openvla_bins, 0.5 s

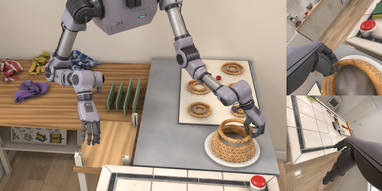R -219 155 1499, -22 87 44, 53 49 -70, 96, tips 15 -12 123, 26 105 124, 5 106 125, -16 106 122, -40 102 103. L 487 173 1659, -9 77 64, -87 -37 33, 9, tips 15 -35 124, 21 -59 125, 5 -59 124, -12 -43 56, -28 -41 51. Base. Camera 1253, -3 -81 -59

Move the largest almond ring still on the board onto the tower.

128 128 128 128 128 128 255 128 128 128 128 128 128 128 128 128 128 128 128 128 128 128 127 135 131 129 128 129 0 128 128 128 128 128 128 128 128 128 128 128 128 128 128 128 128 128 128
